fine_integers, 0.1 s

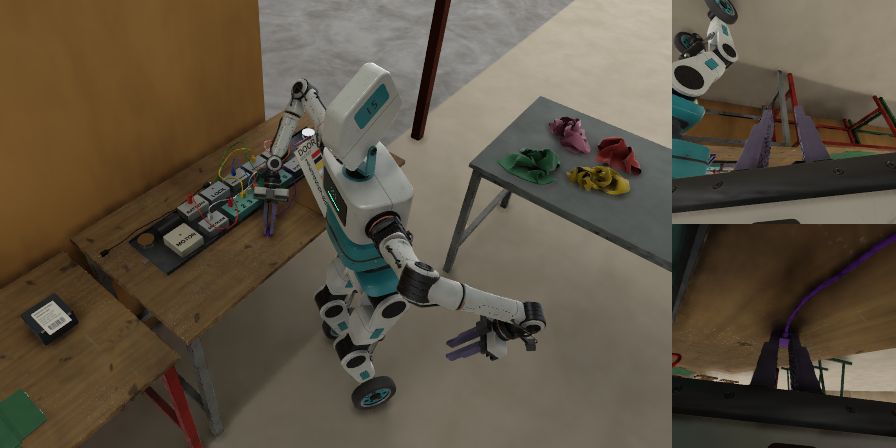R 313 -234 13, 29 65 -70, -91 42 0, 14. L -2 555 226, 50 -30 -81, 52 85 0, 31. Base. Camera 623 1131 1496, -28 -64 -72, -93 35 5
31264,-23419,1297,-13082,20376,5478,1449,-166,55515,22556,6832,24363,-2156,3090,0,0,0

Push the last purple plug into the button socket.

31204,-23378,1198,-13125,20389,5520,0,-162,55513,22560,6831,24366,-2159,3090,4,-2,-2
